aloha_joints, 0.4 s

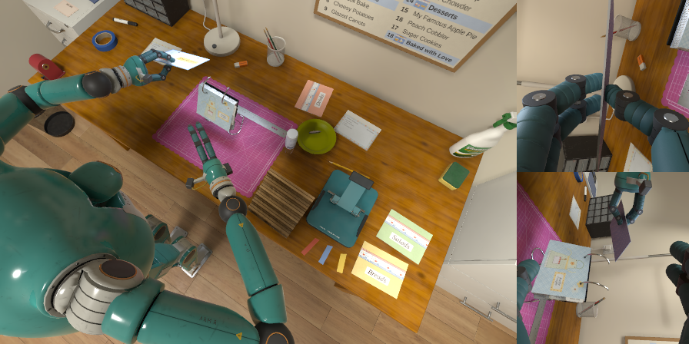R joints 27 81 -39 133 -10 5 86, 394 -119 282, 47 87 -15, 17 8 98, 120, tips 0 -69 145, 12 68 146, -12 68 147. L joints 44 50 -35 122 10 -63 71, 576 153 291, 93 -21 -31, -35 -19 -92, 0, tips 0 8 145, 12 -5 146, -12 -5 146. Torso joints 485. Base. Camera 215 -455 948, 28 20 -94, 55 -83 -1
[0.764, 0.868, -0.618, 2.137, 0.176, -1.092, 1.241, 0.00, 0.000, 0.008, 0.145, 0.012, -0.005, 0.146, -0.012, -0.005, 0.146, 0.470, 1.415, -0.686, 2.316, -0.169, 0.085, 1.494, 0.95, 0.000, -0.069, 0.145, 0.012, 0.068, 0.146, -0.012, 0.068, 0.147, 0.485, 0.000, 0.000, 0.000]

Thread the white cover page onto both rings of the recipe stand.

[1.194, 0.807, -0.648, 1.832, 0.888, -1.350, 1.000, 0.00, 0.000, -0.007, 0.137, 0.012, 0.006, 0.141, -0.012, 0.008, 0.140, 0.468, 1.416, -0.684, 2.316, -0.169, 0.087, 1.494, 0.95, 0.000, -0.069, 0.145, 0.012, 0.068, 0.146, -0.012, 0.068, 0.147, 0.485, 0.000, 0.000, 0.000]
